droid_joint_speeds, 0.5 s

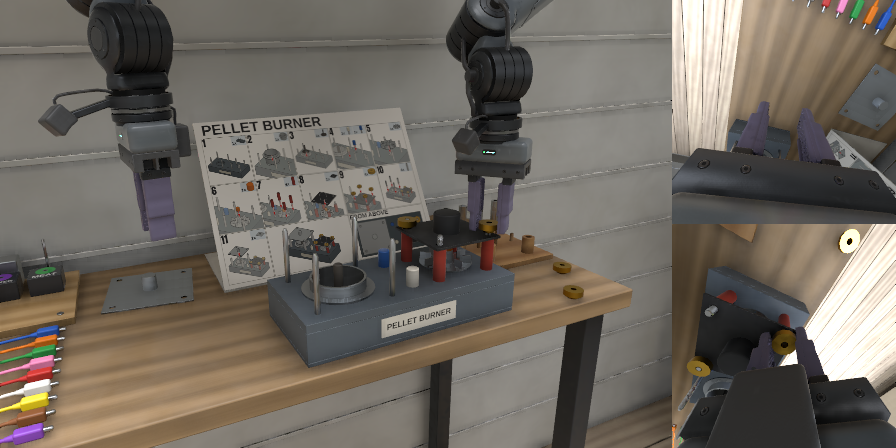R joints 69 37 -123 127 -61 -40 -132, 209 -174 133, 0 0 -100, -80 -60 0, 29. L joints 81 62 -122 132 -60 -29 70, 258 278 187, 0 0 -100, 99 12 0, 36. Torso joints 664. Base. Camera -367 312 373, 88 -37 -31, -40 -92 -3

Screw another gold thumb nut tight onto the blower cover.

[-0.21, 0.11, 0.26, -0.02, -0.16, -0.04, 2.15, 0.79, 0.00, 0.00, 0.00, 0.00, 0.00, 0.00, 0.00, 0.62, 0.001, 0.000, 0.000, 0.000]
